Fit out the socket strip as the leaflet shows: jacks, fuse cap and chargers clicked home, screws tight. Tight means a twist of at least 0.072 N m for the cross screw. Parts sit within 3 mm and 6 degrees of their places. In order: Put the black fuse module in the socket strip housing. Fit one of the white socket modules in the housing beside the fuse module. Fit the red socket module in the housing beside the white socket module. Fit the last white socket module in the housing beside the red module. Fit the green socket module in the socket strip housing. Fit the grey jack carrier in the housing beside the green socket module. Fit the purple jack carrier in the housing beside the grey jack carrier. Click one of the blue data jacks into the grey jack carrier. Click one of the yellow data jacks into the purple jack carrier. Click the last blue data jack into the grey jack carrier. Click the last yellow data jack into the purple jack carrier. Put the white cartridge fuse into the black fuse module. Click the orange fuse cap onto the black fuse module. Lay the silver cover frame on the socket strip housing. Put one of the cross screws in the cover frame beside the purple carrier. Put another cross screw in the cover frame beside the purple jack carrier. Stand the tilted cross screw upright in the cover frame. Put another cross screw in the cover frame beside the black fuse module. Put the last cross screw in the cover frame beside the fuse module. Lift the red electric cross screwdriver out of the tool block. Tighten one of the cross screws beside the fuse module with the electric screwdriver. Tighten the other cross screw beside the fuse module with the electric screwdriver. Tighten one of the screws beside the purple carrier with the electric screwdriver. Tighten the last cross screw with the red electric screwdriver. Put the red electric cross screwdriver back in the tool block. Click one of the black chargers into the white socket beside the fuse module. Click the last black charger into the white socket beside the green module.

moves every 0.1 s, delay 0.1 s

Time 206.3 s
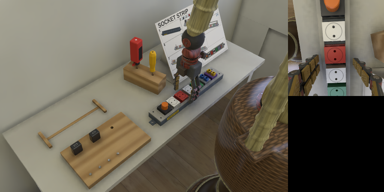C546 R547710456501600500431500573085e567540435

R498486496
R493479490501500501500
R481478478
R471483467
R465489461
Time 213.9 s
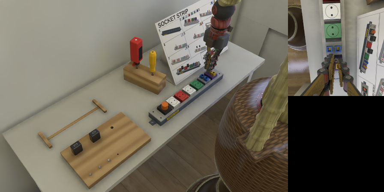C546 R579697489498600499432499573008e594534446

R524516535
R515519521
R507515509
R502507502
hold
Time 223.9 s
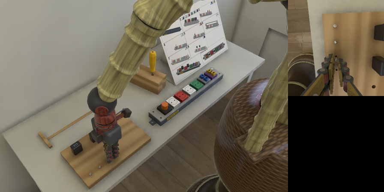C546 R475705379500600500431500572008e534548383

R537481529
R541487534
R542492536
R542495535
R543497535
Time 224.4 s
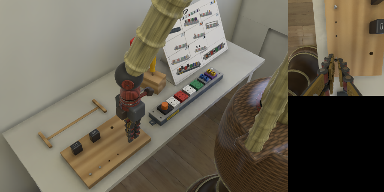C546 R493698395500600499431500572008e544539391

R543498535
R543499536
R543499536
R543499536
R544499536
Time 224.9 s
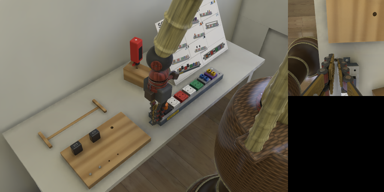C546 R516698414500600499431501572008e555534403

R543499536
R543499536
R543499536
R544499536
R544499536
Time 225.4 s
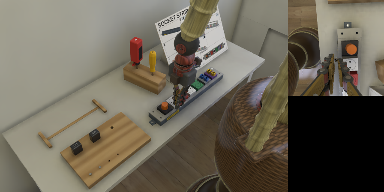C546 R541698435500600498431501572008e569530418

R543499536
R543499536502501499500
R544499537
R544499538
R543499538
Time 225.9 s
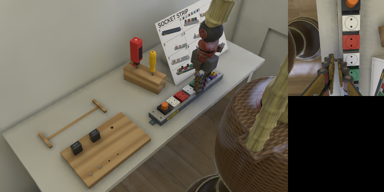C546 R563698455499600499432500573008e583530430

R542499538
R542499538
R541499540
R540499541
R535500543
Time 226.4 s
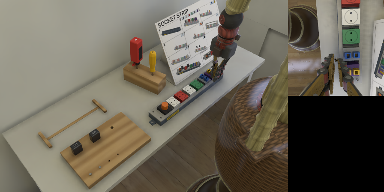C546 R583698473499600499432500573008e594531439

R528503543
R519509536
R511515523
R505514511
hold
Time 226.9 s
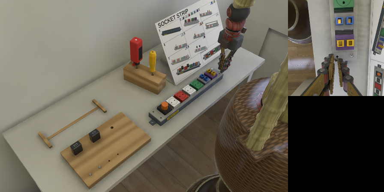C546 R594704491500600499432500573008e601538452

R500500500
hold
hold
hold
hold
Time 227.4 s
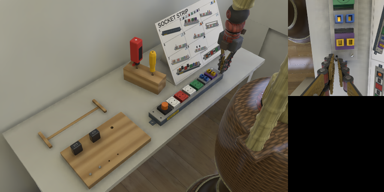C546 R593705491500600500432500573008e601539453

R499499500
hold
hold
hold
R500499499
R499501499
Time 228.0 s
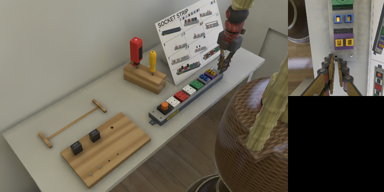C546 R593705491500600500432500573008e601539453

R498503499
R499503499
R500502500
R501502499
R501501499
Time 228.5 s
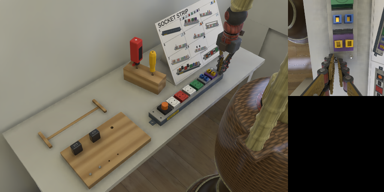C546 R592707492500600500432500573008e600540454

R501498499
hold
R500499499
R500499499
hold
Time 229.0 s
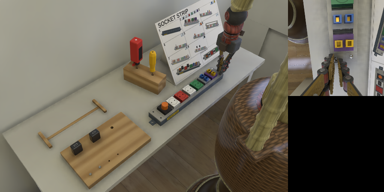C546 R593707491500600500432500573008e600540454

hold
hold
R501500499
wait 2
R501501499
R500501498
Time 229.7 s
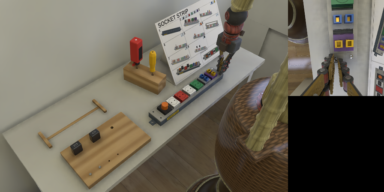C546 R593707491500600500432500573008e600540454

R500502498
hold
R500502499
R500503499
R500503500
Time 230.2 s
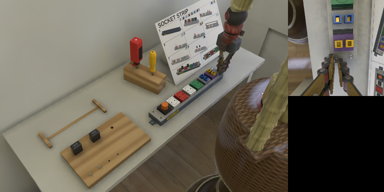C546 R592707491500600500432500573008e600540454

R500499499
hold
hold
hold
hold
hold
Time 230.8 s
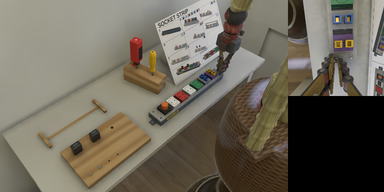C546 R592707492500600500432500573008e600540454

hold
R501499499
R502500500
R502501499
hold
R501501498
R500502498
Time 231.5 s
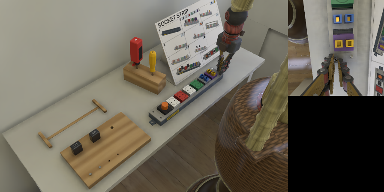C546 R593707492499600500432500573008e600540454

hold
R499502498
R499503499
R499503500
R500504500
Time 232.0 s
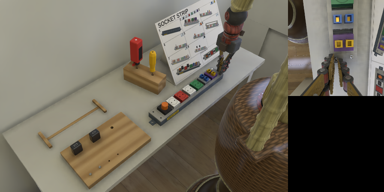C546 R593707491500600500432500573008e600540454

R500499499
hold
hold
hold
hold
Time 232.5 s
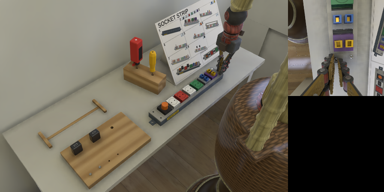C546 R592707492500600500432500573008e600540454

hold
R500497499
R501495499
hold
hold
hold
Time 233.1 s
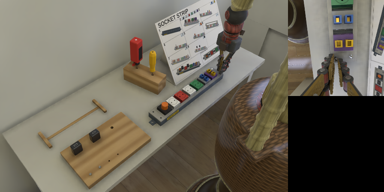C546 R593706491500600500432500573008e600540453

hold
R500498499498500498500
R500498499495500495500
R500499500495500495500
R500501500497500497500
R501501499
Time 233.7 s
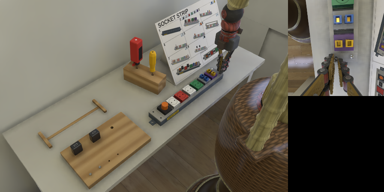C546 R592706492505600494432508573008e598541455

R501500499
R501501499
R501502499
R500502499
R500501499
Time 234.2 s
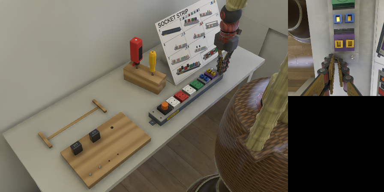C546 R593707491506600494432508573008e598542456

R500501499
R500501500
hold
R500498499
hold
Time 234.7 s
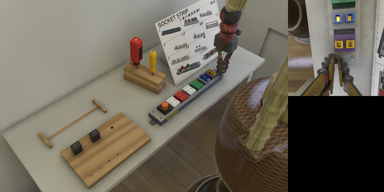C546 R593708491506600494432509573008e598543457

hold
hold
hold
hold
R500499500500500500514
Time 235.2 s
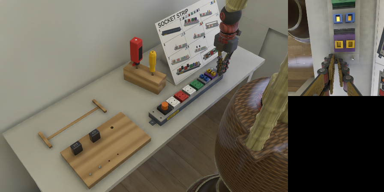C546 R593708491506600494432508573008e598543457

hold
hold
hold
hold
hold
hold
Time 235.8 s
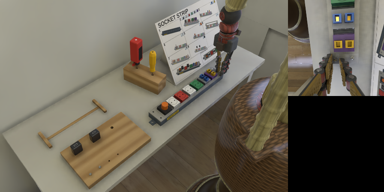C546 R592708492506600494432508573021e597543457

R501499499
hold
hold
R500496500
R499490500
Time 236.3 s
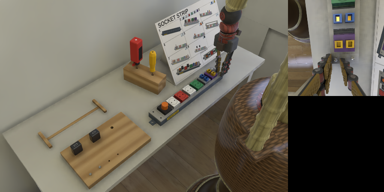C546 R593708492506600494432508573022e598543457

R496486503501500501500
R488489510503500503500
R483494515504500504500
R482497515503500504500
R486497512503500503500
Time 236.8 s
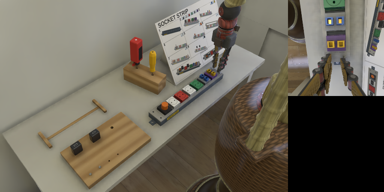C546 R587704496502600498432503573022e596540455

R494498506
hold
hold
hold
hold
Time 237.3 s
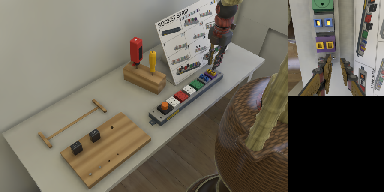C546 R584703499500600500432500573022e596540455

hold
hold
R501498498
hold
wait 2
R501500499500500500496
